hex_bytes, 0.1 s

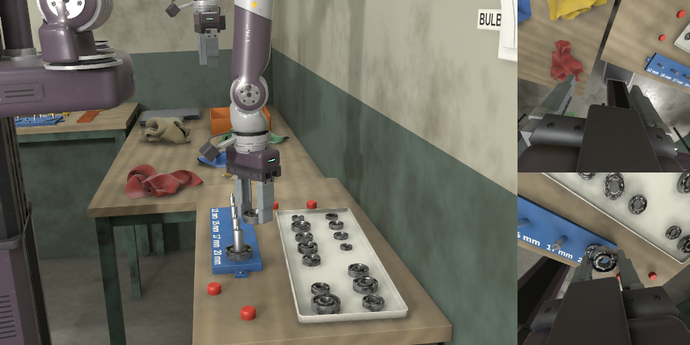R -21 370 1008, 0 100 0, 69 0 -72, 45. L -133 140 1510, 0 100 1, 27 1 -96, 94. Base. Camera 473, -1 28 96, 100 4 0

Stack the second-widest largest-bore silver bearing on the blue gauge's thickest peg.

7AA7A3819800800800A2F7FF7FC801800800800000800800800
